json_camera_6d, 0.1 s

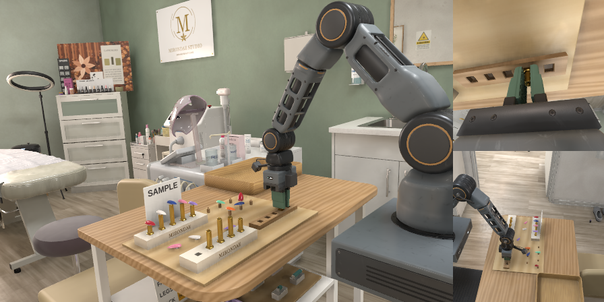R 159 151 1009, 6 98 19, 67 -18 72, 10. Base. Camera 391, -5 -98 -19
{"arm": {"position": [0.159, 0.151, 1.009], "rotation": [-0.738, -0.081, 0.670, 0.671, -0.182, 0.718], "gripper": 0.010}, "base": [0.000, 0.000, 0.000]}

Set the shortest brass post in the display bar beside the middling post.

{"arm": {"position": [0.158, 0.139, 1.006], "rotation": [-0.739, -0.082, 0.669, 0.671, -0.182, 0.719], "gripper": 0.000}, "base": [0.000, 0.000, 0.000]}
